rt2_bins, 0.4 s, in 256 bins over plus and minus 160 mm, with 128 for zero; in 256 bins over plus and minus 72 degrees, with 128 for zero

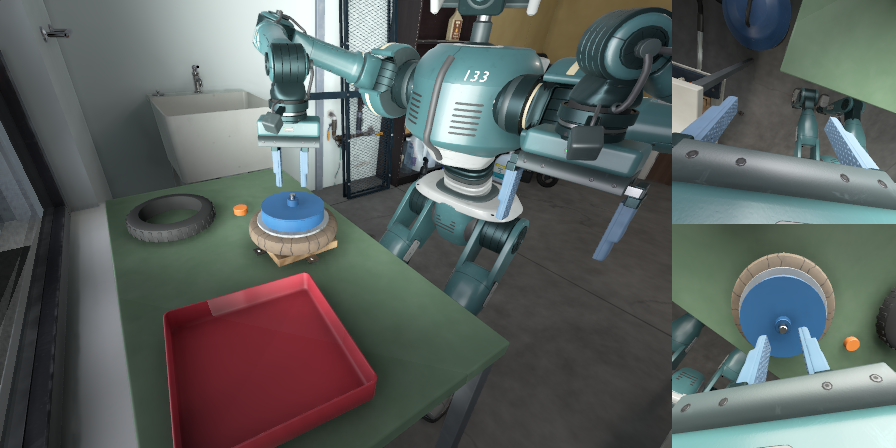R 448 -101 146, 0 -1 -100, 79 -62 0, 37. L 328 320 195, -2 1 -100, -1 -100 -1, 110. Base. Camera 781 415 412, -57 -64 -52, -76 65 3

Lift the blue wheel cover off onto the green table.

0 128 130 127 128 128 126 170 128 128 128 128 128 128 0 128 128 128
